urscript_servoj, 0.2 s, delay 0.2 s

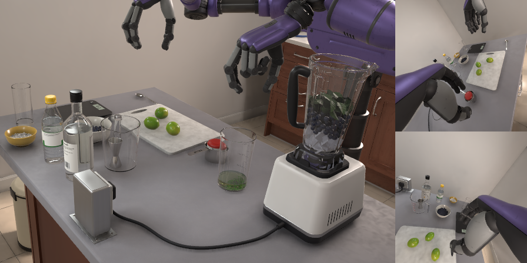R joints 75 57 -50 109 57 -89 65, 819 -441 304, 12 20 -97, 94 -34 5, 79, tips 26 29 218, 37 135 220, 7 135 219, -22 136 213, -48 139 191. L joints 92 25 -75 107 67 -78 47, 720 -9 255, 0 0 -100, -82 57 0, 67, tips 26 -35 218, 42 -128 219, 11 -129 219, -17 -70 115, -38 -68 104. Torso joints 512. Camera 1731 846 682, -61 -67 -42, -76 65 8
servoj([1.3074, 0.9932, -0.8654, 1.9085, 0.9980, -1.5572, 1.1374]) # right
rq_move(135) # right
set_thumb([0.026, 0.029, 0.218]) # right
set_index([0.037, 0.135, 0.220]) # right
set_middle([0.007, 0.135, 0.219]) # right
set_ring([-0.022, 0.136, 0.213]) # right
set_little([-0.048, 0.139, 0.191]) # right
servoj([1.5977, 0.4434, -1.3146, 1.8693, 1.1651, -1.3632, 0.8119]) # left
rq_move(153) # left
set_thumb([0.026, -0.035, 0.218]) # left
set_index([0.042, -0.128, 0.219]) # left
set_middle([0.011, -0.129, 0.219]) # left
set_ring([-0.017, -0.070, 0.115]) # left
set_little([-0.038, -0.068, 0.104]) # left
set_torso([0.512])

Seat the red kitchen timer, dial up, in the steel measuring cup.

halt
